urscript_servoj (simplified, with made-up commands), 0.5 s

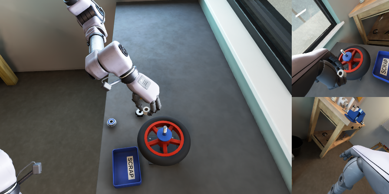R joints 52 -21 9 139 31 -137, 619 68 81, 0 0 -100, 100 0 0, 96, tips 15 -12 123, 26 105 124, 5 106 125, -16 106 122, -40 102 103. L joints -11 28 107 -4 -72 57, 413 476 176, 1 2 -100, -70 -71 -2, 19, tips 15 -29 124, 22 -62 125, 5 -63 126, -12 -41 61, -27 -39 55. Torso joints 644. Base. Camera 789 349 735, -60 20 -77, 34 94 -1
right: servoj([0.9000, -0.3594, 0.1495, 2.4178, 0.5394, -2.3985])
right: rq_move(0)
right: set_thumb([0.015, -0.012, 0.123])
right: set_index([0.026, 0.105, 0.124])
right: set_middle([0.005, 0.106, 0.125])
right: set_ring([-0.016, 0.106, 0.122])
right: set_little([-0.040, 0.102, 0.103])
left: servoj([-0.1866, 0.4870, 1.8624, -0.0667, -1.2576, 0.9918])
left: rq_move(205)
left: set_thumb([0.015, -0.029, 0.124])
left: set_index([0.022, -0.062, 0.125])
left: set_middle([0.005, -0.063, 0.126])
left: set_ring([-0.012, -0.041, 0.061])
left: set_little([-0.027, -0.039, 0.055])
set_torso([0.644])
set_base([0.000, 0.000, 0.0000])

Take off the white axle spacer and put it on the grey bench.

right: servoj([0.9001, -0.3593, 0.1495, 2.4157, 0.5387, -2.3968])
left: servoj([-0.5100, 0.3587, 1.9577, -0.2963, -1.0859, 1.1124])
left: rq_move(244)
left: set_thumb([0.016, -0.034, 0.123])
left: set_index([0.022, -0.059, 0.125])
left: set_middle([0.005, -0.060, 0.124])
left: set_ring([-0.011, -0.040, 0.061])
set_base([0.000, 0.000, 0.0003])
